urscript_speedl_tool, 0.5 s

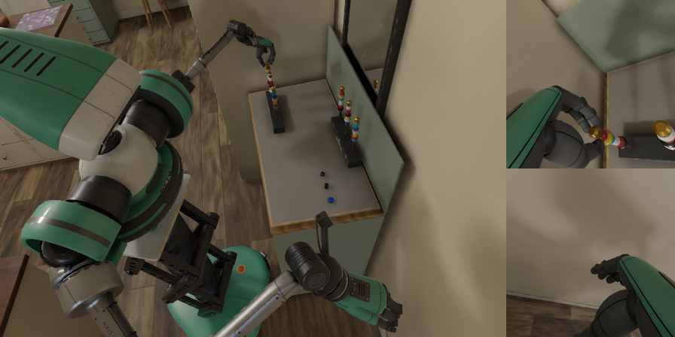R 117 707 182, 0 100 0, 97 0 -23, 96, tips 15 -12 123, 21 106 124, 4 106 125, -13 107 122, -28 104 102. L -61 826 1225, -1 100 -1, -84 -1 -55, 17, tips 17 -32 124, 24 -63 126, 6 -63 125, -10 -43 56, -22 -42 51. Base. Camera 1865, -11 78 61, 99 14 0

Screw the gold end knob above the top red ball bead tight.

speedl(in_tool([0.000, 0.000, 0.000, 0.00, 0.00, 0.00]), a=5) # right
rq_move(0) # right
set_thumb([0.000, 0.000, 0.000]) # right
set_index([0.000, 0.000, 0.000]) # right
set_middle([0.000, 0.000, 0.000]) # right
set_ring([0.000, 0.000, 0.000]) # right
set_little([0.000, 0.000, 0.000]) # right
speedl(in_tool([0.002, -0.003, 0.000, 0.01, 0.01, -2.06]), a=5) # left
rq_move(210) # left
set_thumb([0.000, 0.000, 0.000]) # left
set_index([0.000, -0.002, 0.000]) # left
set_middle([0.000, 0.000, 0.000]) # left
set_ring([0.000, 0.003, 0.004]) # left
set_little([-0.001, 0.001, 0.004]) # left
set_base([0.000, 0.000, 0.000])
